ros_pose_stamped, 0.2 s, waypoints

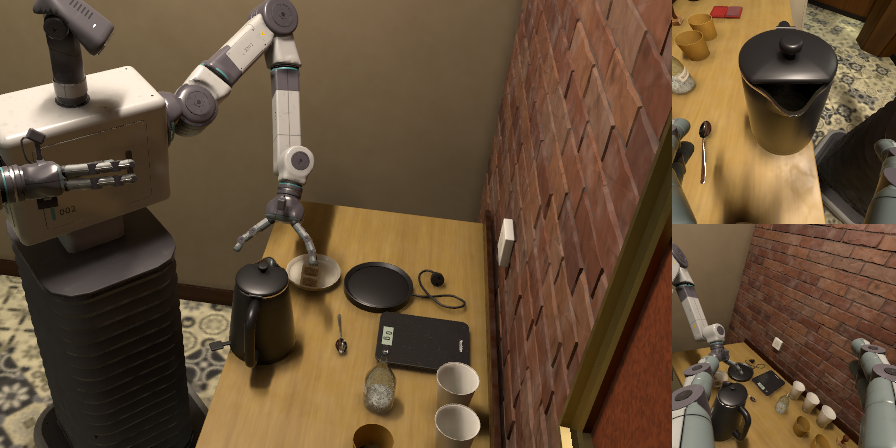R 391 -58 603, 15 99 -7, 90 -11 43, 126, tips 0 -75 146, 12 74 147, -12 74 147. L 303 318 180, 48 -56 -67, -76 -65 0, 126, tips 0 93 133, 12 -92 135, -12 -92 135. Camera 1429 -423 1286, -62 51 -60, 60 80 5
right_pose: {position: {x: 0.3910, y: -0.0582, z: 0.6029}, orientation: {x: -0.437, y: -0.586, z: -0.604, w: 0.319}}
right_gripper: {position: 0.1261}
right_thumb: {thumb_x: 0.0000, thumb_y: -0.0749, thumb_z: 0.1456}
right_index: {index_x: 0.0115, index_y: 0.0736, index_z: 0.1467}
right_middle: {middle_x: -0.0115, middle_y: 0.0736, middle_z: 0.1467}
left_pose: {position: {x: 0.3034, y: 0.3181, z: 0.1803}, orientation: {x: 0.830, y: -0.384, z: 0.368, w: 0.170}}
left_gripper: {position: 0.1261}
left_thumb: {thumb_x: 0.0000, thumb_y: 0.0931, thumb_z: 0.1331}
left_index: {index_x: 0.0115, index_y: -0.0916, index_z: 0.1348}
left_middle: {middle_x: -0.0115, middle_y: -0.0918, middle_z: 0.1345}

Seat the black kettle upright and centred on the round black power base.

right_pose: {position: {x: 0.3908, y: -0.0582, z: 0.6030}, orientation: {x: -0.437, y: -0.586, z: -0.604, w: 0.319}}
left_pose: {position: {x: 0.3086, y: 0.3114, z: 0.1780}, orientation: {x: 0.829, y: -0.384, z: 0.368, w: 0.170}}
left_thumb: {thumb_x: 0.0000, thumb_y: 0.0891, thumb_z: 0.1361}
left_index: {index_x: 0.0115, index_y: -0.0866, index_z: 0.1388}
left_middle: {middle_x: -0.0115, middle_y: -0.0868, middle_z: 0.1385}
